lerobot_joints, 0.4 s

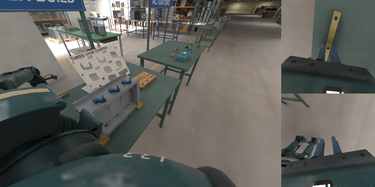R joints 115 92 -75 116 106 -109 9, 332 -416 321, 28 9 -95, 34 -94 1, 24. L joints 108 105 -123 41 99 -74 -64, 111 811 24, 1 4 -100, -2 -100 -4, 16. Torso joints 395. Base. Head 36 42. Camera 97 50 490, 60 44 -67, 59 -81 0
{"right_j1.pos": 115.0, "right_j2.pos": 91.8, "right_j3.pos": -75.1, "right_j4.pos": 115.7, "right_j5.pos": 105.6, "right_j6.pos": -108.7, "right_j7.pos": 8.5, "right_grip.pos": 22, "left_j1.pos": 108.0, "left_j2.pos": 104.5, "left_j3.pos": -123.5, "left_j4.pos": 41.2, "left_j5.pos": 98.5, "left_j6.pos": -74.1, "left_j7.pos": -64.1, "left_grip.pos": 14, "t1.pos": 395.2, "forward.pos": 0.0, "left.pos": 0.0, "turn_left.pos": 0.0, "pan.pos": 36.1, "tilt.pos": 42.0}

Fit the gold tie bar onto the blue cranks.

{"right_j1.pos": 115.1, "right_j2.pos": 91.8, "right_j3.pos": -75.1, "right_j4.pos": 115.7, "right_j5.pos": 105.6, "right_j6.pos": -108.7, "right_j7.pos": 8.5, "right_grip.pos": 22, "left_j1.pos": 97.1, "left_j2.pos": 115.6, "left_j3.pos": -101.0, "left_j4.pos": 71.7, "left_j5.pos": 87.2, "left_j6.pos": -83.4, "left_j7.pos": -44.6, "left_grip.pos": 0, "t1.pos": 395.4, "forward.pos": -0.1, "left.pos": -0.1, "turn_left.pos": 0.0, "pan.pos": 35.9, "tilt.pos": 42.0}
